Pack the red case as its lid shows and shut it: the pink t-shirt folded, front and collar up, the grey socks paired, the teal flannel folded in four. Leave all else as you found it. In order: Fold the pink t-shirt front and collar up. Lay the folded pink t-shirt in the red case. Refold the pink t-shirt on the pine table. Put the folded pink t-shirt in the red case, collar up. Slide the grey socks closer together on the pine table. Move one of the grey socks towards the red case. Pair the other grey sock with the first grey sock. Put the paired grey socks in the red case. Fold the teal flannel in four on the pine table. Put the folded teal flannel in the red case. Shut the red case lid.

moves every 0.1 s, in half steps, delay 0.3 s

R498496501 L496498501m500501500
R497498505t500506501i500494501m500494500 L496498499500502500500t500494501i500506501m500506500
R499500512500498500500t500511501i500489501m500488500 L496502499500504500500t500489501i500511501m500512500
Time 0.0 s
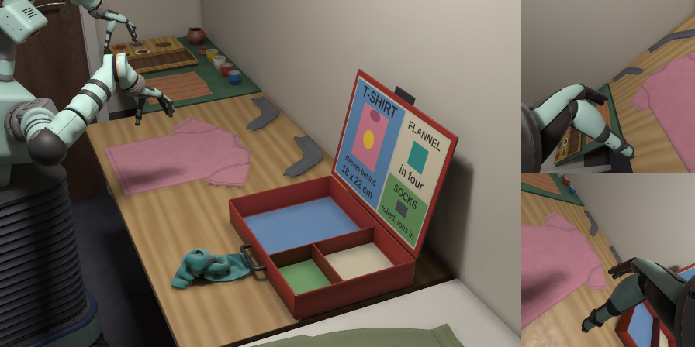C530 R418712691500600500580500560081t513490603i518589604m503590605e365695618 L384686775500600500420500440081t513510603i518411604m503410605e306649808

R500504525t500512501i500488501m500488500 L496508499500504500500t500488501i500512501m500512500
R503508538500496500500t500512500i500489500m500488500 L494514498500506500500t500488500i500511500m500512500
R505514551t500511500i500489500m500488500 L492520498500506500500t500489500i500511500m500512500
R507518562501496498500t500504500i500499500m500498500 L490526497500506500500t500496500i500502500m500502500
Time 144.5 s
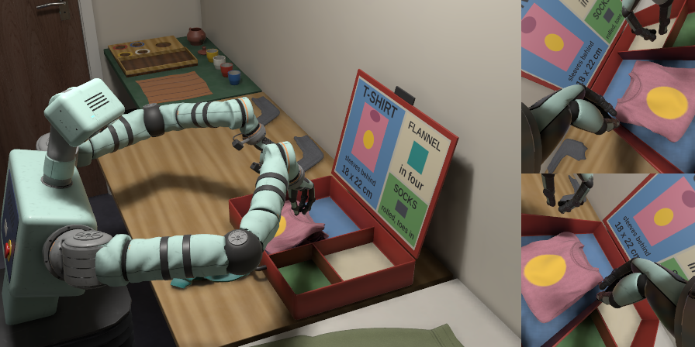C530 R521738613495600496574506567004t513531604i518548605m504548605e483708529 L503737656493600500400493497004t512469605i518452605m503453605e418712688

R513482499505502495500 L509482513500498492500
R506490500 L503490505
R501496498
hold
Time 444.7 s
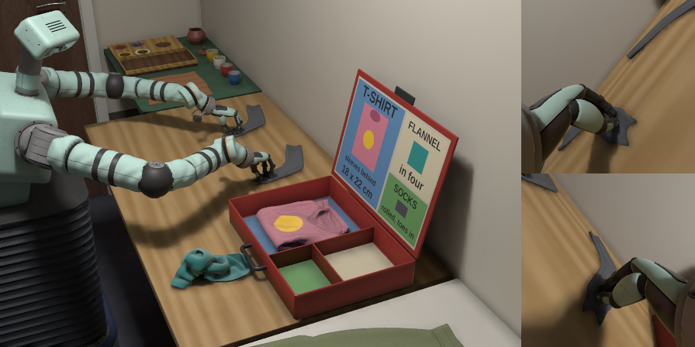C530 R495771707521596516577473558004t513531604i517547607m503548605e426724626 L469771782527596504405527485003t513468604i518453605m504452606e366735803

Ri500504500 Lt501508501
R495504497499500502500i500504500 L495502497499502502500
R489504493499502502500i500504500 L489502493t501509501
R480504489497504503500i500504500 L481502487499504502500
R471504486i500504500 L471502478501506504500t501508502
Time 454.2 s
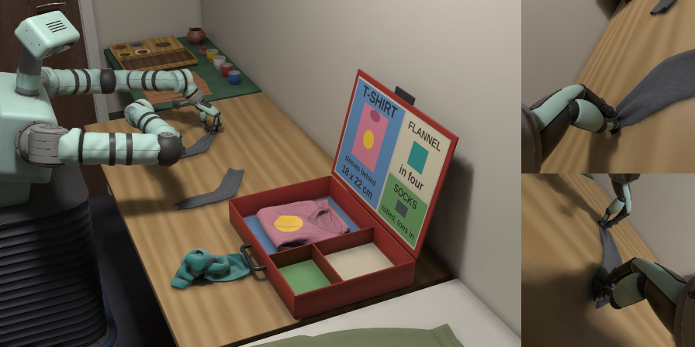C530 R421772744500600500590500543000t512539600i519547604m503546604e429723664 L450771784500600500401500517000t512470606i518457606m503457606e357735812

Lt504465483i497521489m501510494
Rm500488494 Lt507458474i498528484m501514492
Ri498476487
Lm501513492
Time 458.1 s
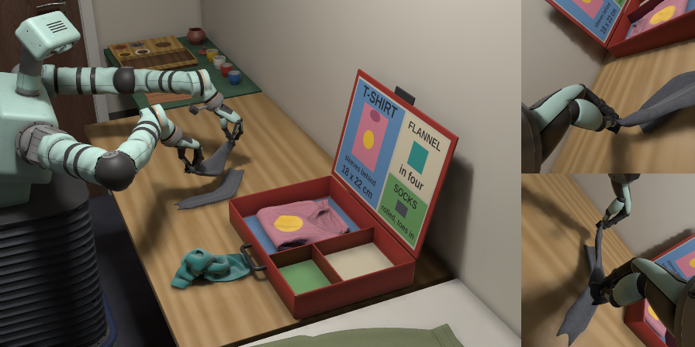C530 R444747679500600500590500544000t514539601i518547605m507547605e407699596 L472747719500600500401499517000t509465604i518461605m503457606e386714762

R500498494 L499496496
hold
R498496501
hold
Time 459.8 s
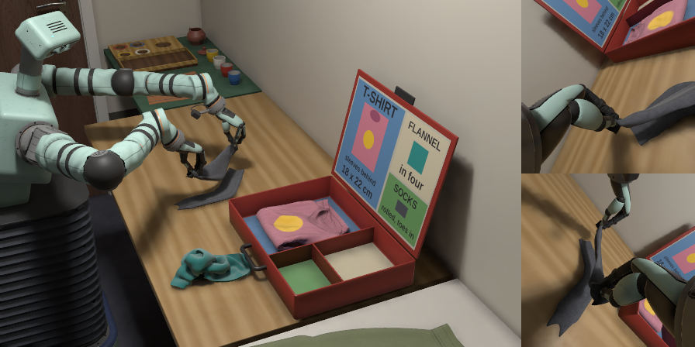C530 R446747675500600500590500544000t514539601i518547605m507547605e404697593 L473747716500600500401500517000t509465604i518461605m503457606e386713757

R513502491491500487500 L513504491489500487500m502515491
R516504488489500485500 L516504488489500485500
R518506486488500482500 L516506488488500482500
R516506488488500482500 L513506489488500482500
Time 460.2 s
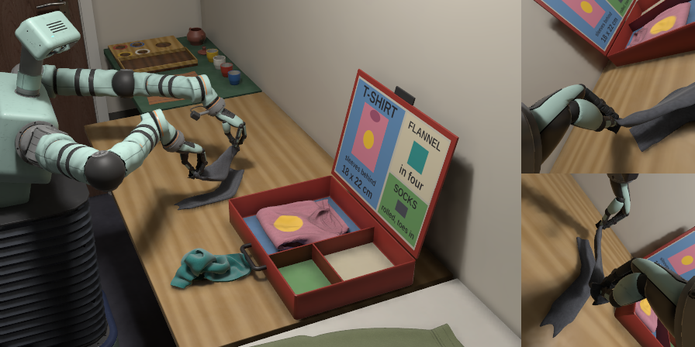C530 R448748674507600495590496544000t514539601i518547605m507547605e404698593 L475748714507600496402508516000t509465604i518461605m503457606e386716759

R515508491488500482500 L513506491488500482500
R510508494488500482500m497487493 L508508494488500482500
R505508497490500483500 L503510497488500484500
R500512500492500490500 L498512499492500490500e497514510
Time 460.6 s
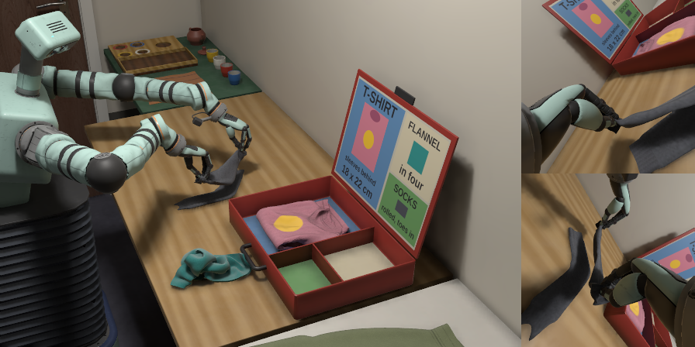C530 R452750670519597487589488544000t514539601i518547605m507547605e405700594 L480750711519597487403521515000t509465604i518461604m503457606e386720760

R496514501 L496514501
R496514501 L493514502
R496514501 L493516504
R493514504503500503500 L492514506503500505500
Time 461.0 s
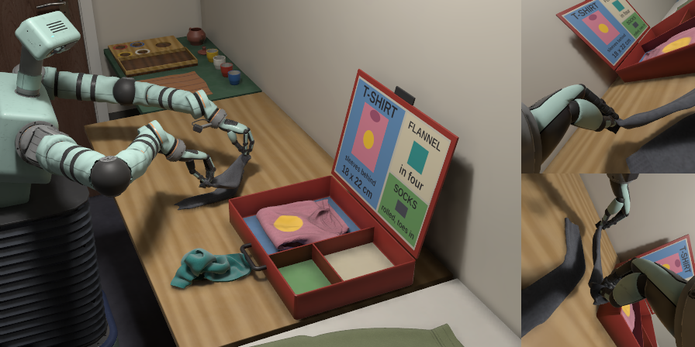C530 R454753670528594481588483545000t513539601i518547605m507547605e407703595 L482753710528594481406531513000t509465604i518461604m503457606e385723763

R488512507506500508500 L488512507506500508500
R485512509508500510500 L483510508506500508500
R483512510508500510500 L481510510506500510500
R483510510506500510500 L482512512508500510500
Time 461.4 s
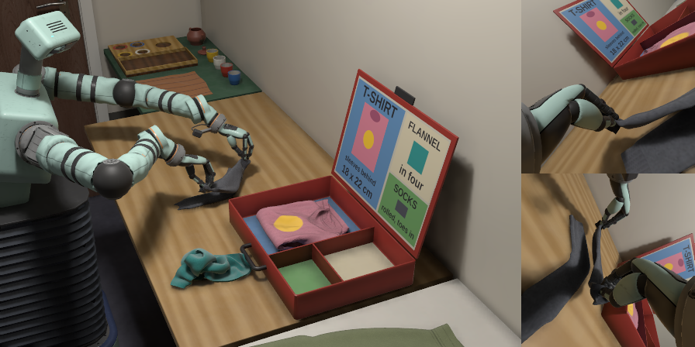C530 R453757670526595482588484545000t513539601i518547605m507547605e407704595 L481757711526595482405529514000t509465604i518461604m503457606e385725763

R485510511506500510500 L483512510508500510500
R485512509508500510500 L483512508507500512500
R488514507508500510500 L485512509507500512500
R488514507508500510500 L488512507508500510500
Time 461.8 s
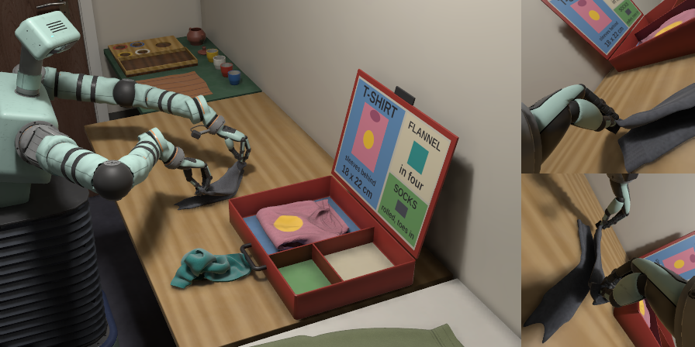C530 R450760672519597487589489544000t513539601i518547605m507547605e408705595 L477761713519597487403521515000t509465604i518461604m503457606e385725764

R488514507507500512500 L488514507508500510500
R490512506507500512500 L488514505508500510500
R493512504508500510500 L490512506508500510500
R495512503508500508500 L493510504508500510500
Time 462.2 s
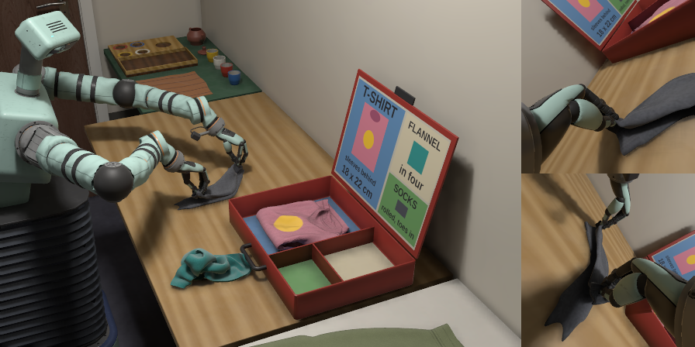C530 R447764674511599493590494544000t513539601i518547605m507547605e408706595 L475764715511599493402512516000t509465604i518461604m503456606e385725762

R495510503506500508500 L493510504506500508500
R495508503 L491508502505500505500
R495504503503500505500 L493504502503500505500
hold
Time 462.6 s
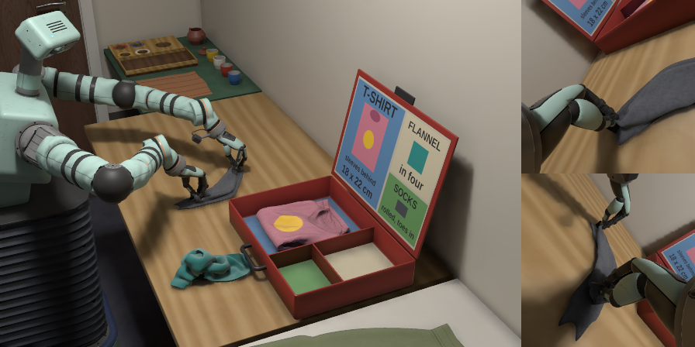C530 R446768675503600498590498544000t513539601i518547605m507547605e407707594 L474768715503600498401503516000t508465604i518461604m503456606e385724758

R498498501
L496496501
hold
hold
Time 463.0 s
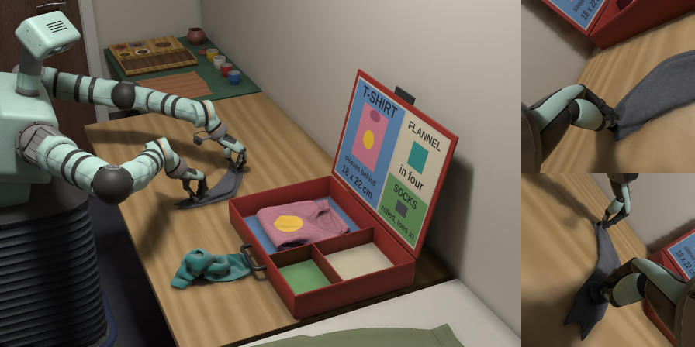C530 R446769675500600500590500544000t513539601i518547605m507547605e407708594 L473769716500600500401500516000t508465604i518461604m503456606e385724756

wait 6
R494496498
R492496498t503517490i498483491m498492495 Lt508472485i498514492m501509494
R492496498t500495500i499502498m498505499 Lt505496497i500494500m500494498
R492496498t499477503i499516500m498515500 Lt505517500i500479501m501487499
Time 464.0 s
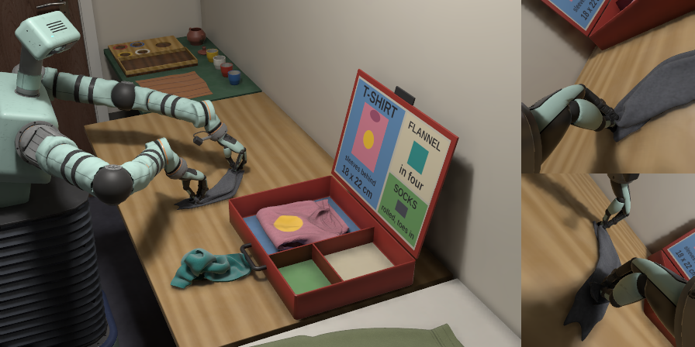C530 R445769675500600500590500544000t513539601i518547605m507547605e407707594 L473769716500600500401500516000t508465604i518462604m503456606e385724756

R492496498t499473504i499519501m498517501 Lt505521501i500479501m501484499
R492498498t500477503i499516501m498515501 Lt505522501i499478500m501486500
R492498498t500490501i500506500m499507501 Lt501510500i500491500m500493500
R492496498m500502500 Lt500502500i500498500
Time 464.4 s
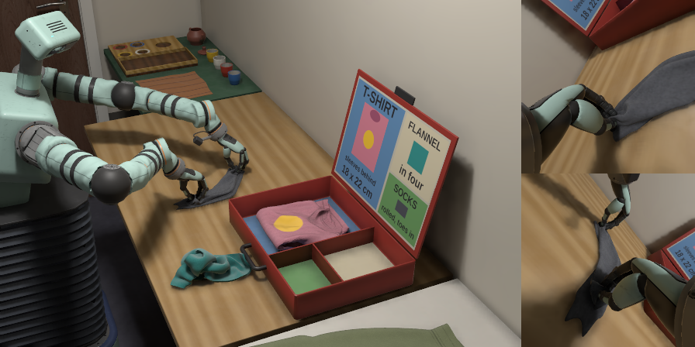C530 R444769675500600500590500544025t513522604i518560605m504559605e406707593 L473769716500600500401500516019t512476604i518445605m504444605e385724756

R492496500
R492496500t500501500
R492496498
R492496498
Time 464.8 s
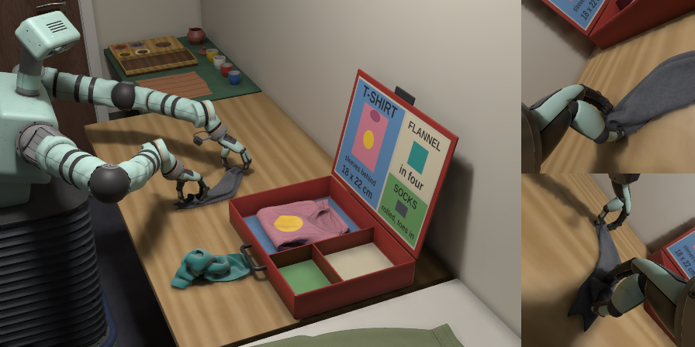C530 R443769674500600500590500544041t513512605i518566605m504566605e406706593 L473769716500600500401500516035t513485604i518437605m504437605e385724756

R492496498
R494496498
hold
hold
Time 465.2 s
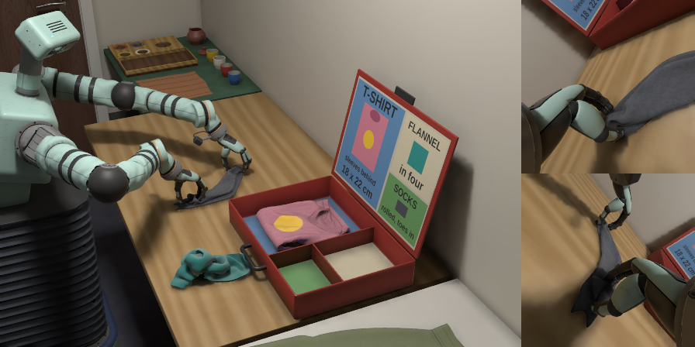C530 R442769673500600500590500544040t513513605i518566605m504565605e405706592 L473769716500600500401500516035t513484605i518437605m504437605e385724756

hold
R496490501 L496490501
R496482501 L496484501
R498474501 L493476502
R498470501 L493472502
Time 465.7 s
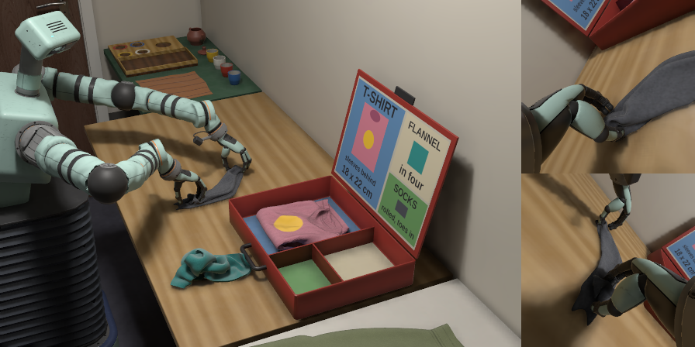C530 R441769673500600500590500544040t513513605i518566605m504565605e405705592 L473769716500600500401500516035t513484605i518437605m504437605e385724756

R498472499 L496470501
R498474499 L493468502
R498480501 L484470514
R498486501 L474470528
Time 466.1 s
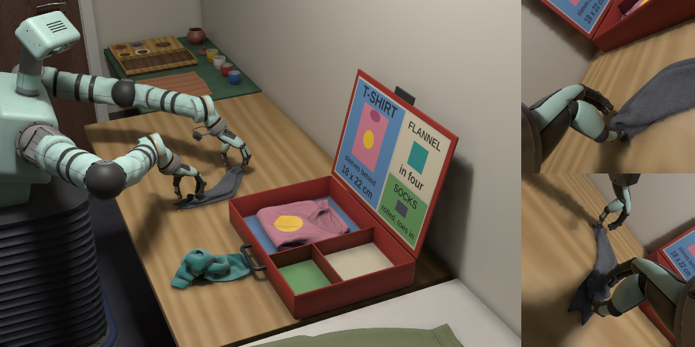C530 R441763673500600500590500544040t513513605i518566605m504565605e404702592 L473764716500600500401500516035t513484605i518437605m504437605e385721757

R498488501 L461470548e492500579
R498490501 L449470563
R498490501 L443470568
R498490501 L446474566
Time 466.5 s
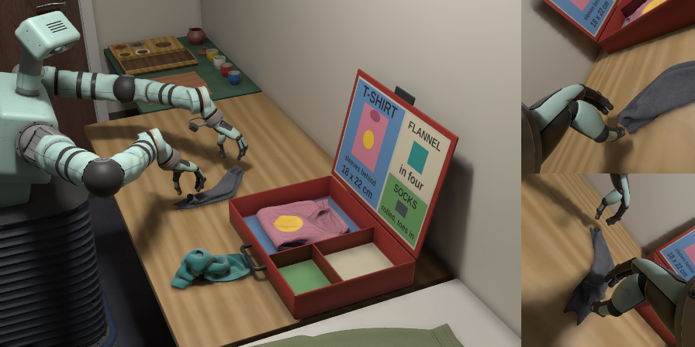C530 R441760673500600500590500544040t513513605i518566605m504565605e403701592 L468758722501600500401501516035t513484605i518437605m504437605e385721769

L455480552
R498496499 L468486535
L483492518
hold
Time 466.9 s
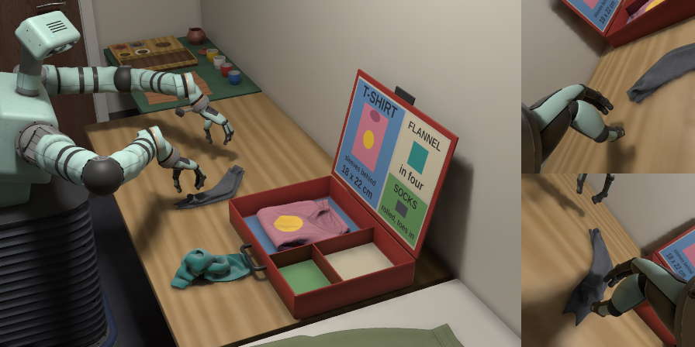C530 R441759673500600500590500544040t513513605i518566605m504565605e403700592 L458753735501600500401501516035t513484605i518437605m504437605e379722788

hold
hold
hold
hold
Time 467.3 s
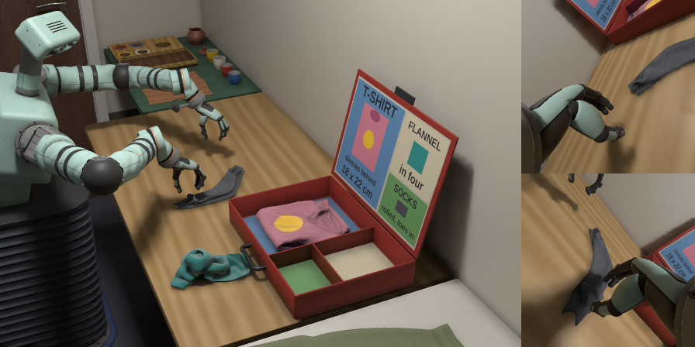C530 R442759673500600500590500544040t513513605i518566605m504565605e403700591 L456752737500600500401500516035t513484605i518437605m504437605e378722790

hold
L500496500
hold
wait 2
R494500500t500506500i500495500m500495500
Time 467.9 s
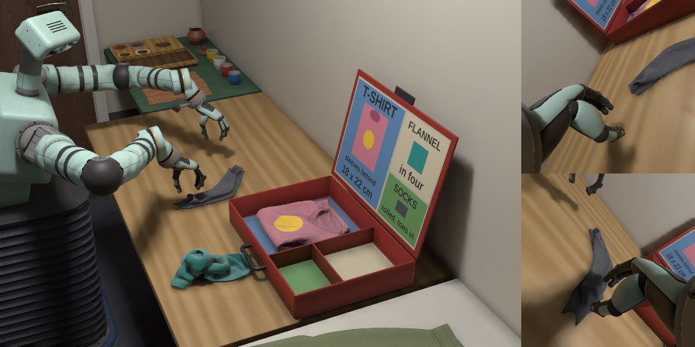C530 R442759673500600500590500544040t513513605i518566605m504565605e403700592 L456752737500600500401500516035t513484605i518437605m504437605e378721790

R490504499501500498500
R484510498i500495500m500495500
R478514496501500498500t500504499m500499500
R478518496501500496500t501515496i499490498m500495499
R480520497t500504499i500497499m500498499
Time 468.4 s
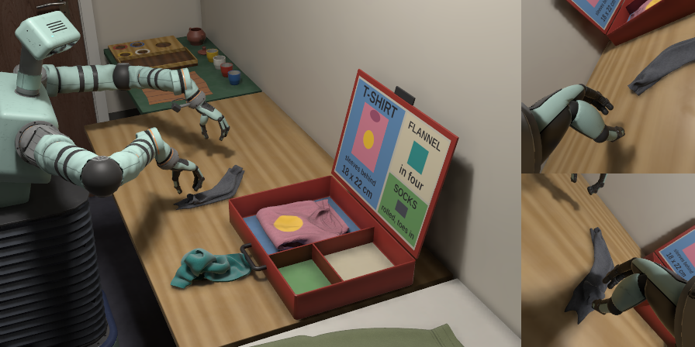C530 R440761673500600500590499544030t513518605i518561605m504561605e402700591 L456752737500600500401500516035t513484605i518437605m504437605e378721790

R482520497501500498500t501511497i500492498m500495499
R486518498501500498500t499494502i500503501m500501501
R492516500i500504501m500501501
R498514501t499492502
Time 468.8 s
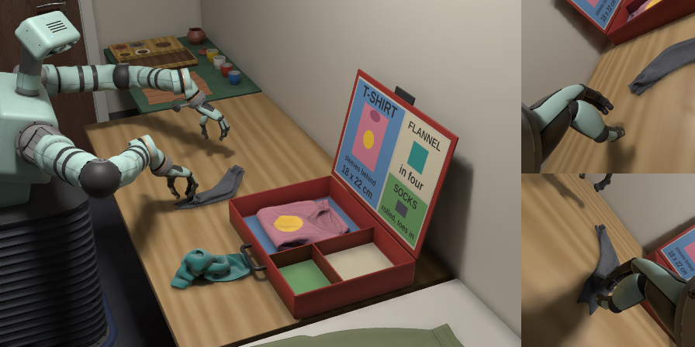C530 R436766672502600501590497544016t514527603i518554604m504557604e402702590 L456752737500600500401500516035t513484605i518437605m504437605e378721790

R498514499
R498514499
R498510501 L496496501
R498506501
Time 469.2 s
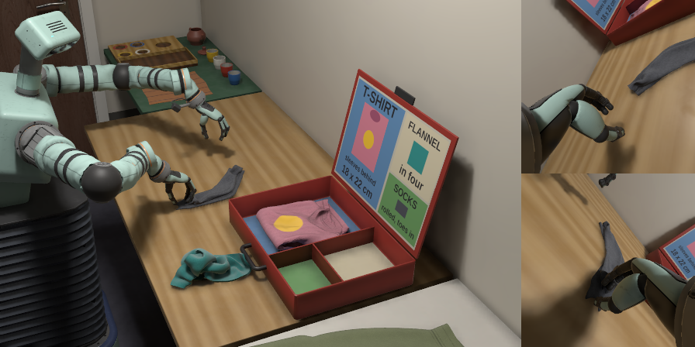C530 R435770672503600501590497544024t513521605i518558605m504558605e402704590 L456752737500600500401500516035t513484605i518437605m504437605e378721790

hold
hold
R499504502t500504500i500499501m500498501
R501502502t500506500i500497501m500496501
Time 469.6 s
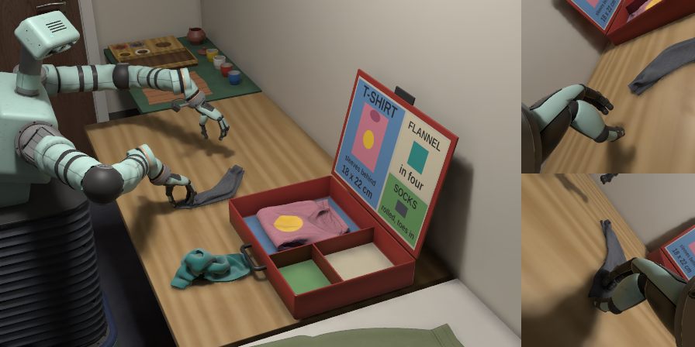C530 R435771672503600501590496544025t513521605i518558605m504558605e403705590 L456752737500600500401500516035t513484605i518437605m504437605e378721790

R501502502t500506500i500497501m500496501
R501504502t500505500i500495500m500495500
R501504502t500505500i500495500m500495500
Rt500505500i500495500m500495500
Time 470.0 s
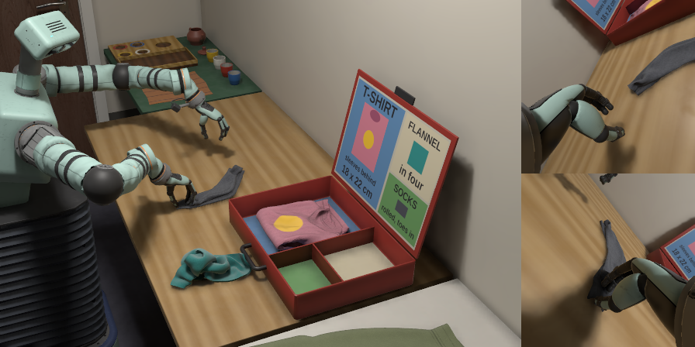C530 R436771672504600502590496544016t513525605i518554605m504554605e403706591 L456752737500600500401500516035t513484605i518437605m504437605e378721790

R500504500t500505500i500495500m500495500
R501504502t500505500i500495500m500495500
R501504502t500506500i500495500m500495500
Rt500506500i500495500m500495500
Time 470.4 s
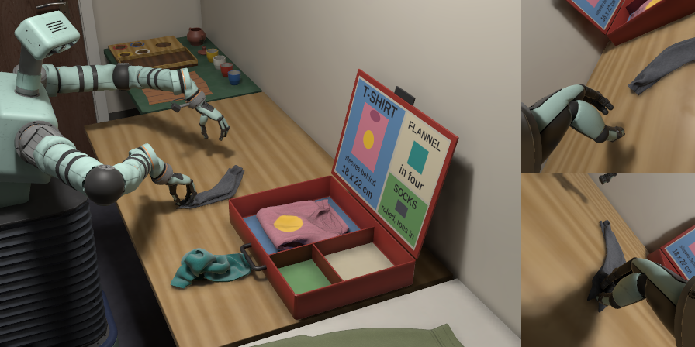C530 R437771673504600502590496544005t513531605i518549605m504548605e404706591 L456752737500600500401500516035t513484605i518437605m504437605e378721790

R498504499t500506499i500495499m500495500
Rt500506499i500494498m500495500
Rt500509497m500498499
Rt502523490i499486494m500495496
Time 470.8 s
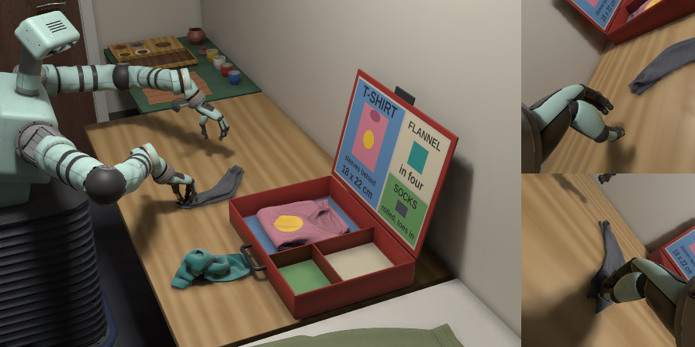C530 R438771673503600501590496544000t513536605i518543606m504542605e404706591 L456752737500600500401500516035t513484605i518437605m504437605e378721790

Rt505535479i497477487m501490493
R498504501t507537476i498474485m501489493
Rt508534477
hold
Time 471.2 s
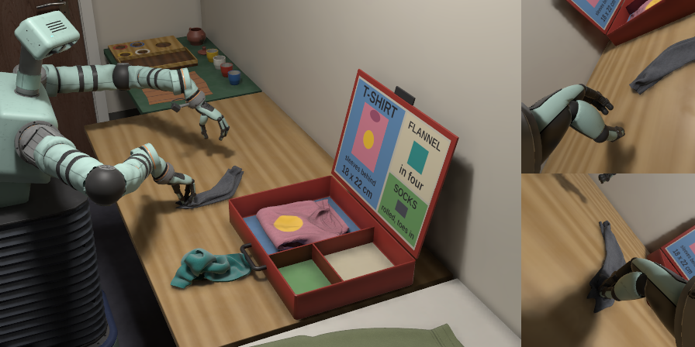C530 R438771673503600501590497544000t510541603i516541605m503540604e404707591 L456752737500600500401500516035t513484605i518437605m504437605e378721790

Ri497478486
R498500501
R498494501499500504500
R499488502
R499482502497500503500
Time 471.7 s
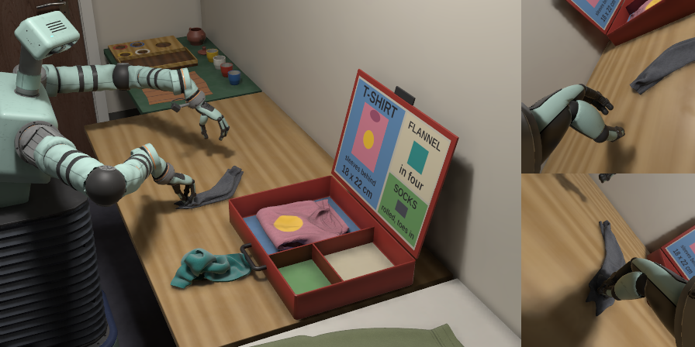C530 R438771673503600501590497543000t511543603i518538604m504540604e404707591 L456752737500600500401500516035t513484605i518437605m504437605e378721790

R499478502497500505500
R499478502498500506500
R499484502499500504500
R499488502497500503500
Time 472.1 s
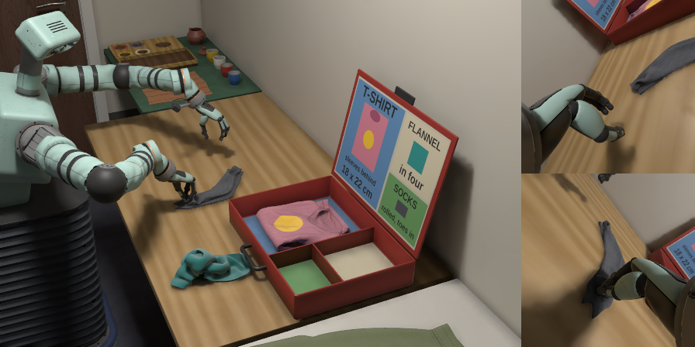C530 R438769673499600500590501543000t511543603i518538604m504540604e404705592 L456752737500600500401500516035t513484605i518437605m504437605e378721790

R499492502
R499494502500500500500 L498498501
R498496501t503509495i499494497m500497498
Rm500497499
